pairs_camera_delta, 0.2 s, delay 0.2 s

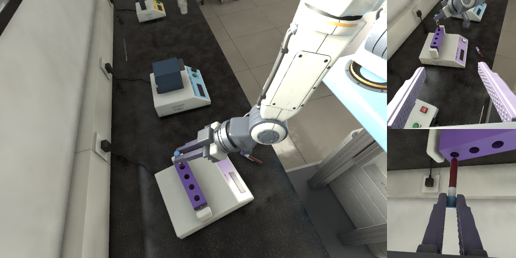R -35 68 521, -72 33 61, -9 83 -55, 14. L 249 197 179, -44 -21 87, 78 -56 26, 80. Camera 1485, -12 -55 -83

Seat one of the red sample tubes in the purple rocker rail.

R: position x=+2 y=+12 z=+18 rotation rx=+0.1 ry=-0.1 rz=+0.0 grip=-14 | L: position x=+0 y=+0 z=+0
